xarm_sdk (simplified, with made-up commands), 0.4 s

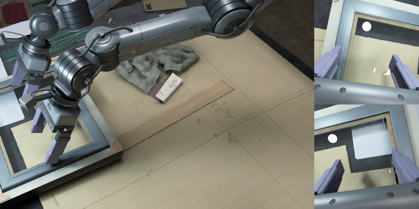R 718 -98 62, 50 6 -86, 0 -100 -7, 94. L 715 107 68, 50 1 -86, 3 -100 1, 94. Base. Camera 759 754 795, -33 -62 -71, -88 47 0
right.set_servo_cartesian([718.1, -97.7, 62.2, -175.2, -30.1, -2.1])
right.set_gripper_position(850)
left.set_servo_cartesian([715.3, 107.5, 68.2, 179.4, -30.1, 1.8])
left.set_gripper_position(850)
base.move(0.0, 0.0, 0.0)

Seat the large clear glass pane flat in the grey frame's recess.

right.set_servo_cartesian([717.5, -98.9, 70.7, -173.9, -30.0, -2.4])
left.set_servo_cartesian([715.2, 107.9, 67.5, 178.1, -30.0, 2.0])
base.move(-0.1, 0.1, 0.0)
